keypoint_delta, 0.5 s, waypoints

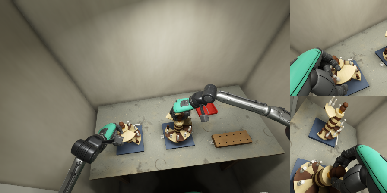R 101 670 363, 1 100 0, -98 1 19, 19, tips 15 30 124, 23 64 125, 5 64 124, -10 40 60, -21 39 55. L -181 605 245, 26 97 3, 11 0 -99, 20, tips 15 -22 124, 15 -71 125, 6 -43 74, -10 -41 66, -21 -39 59. Base. Camera 1741, -9 79 61, 99 12 0

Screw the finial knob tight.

R500499500469501484526500514t503524491i498487496m500489496r500501497l500501497 L500500500499500504500500495t500500500i500501500m500500500r500500499l500500500 B500500500
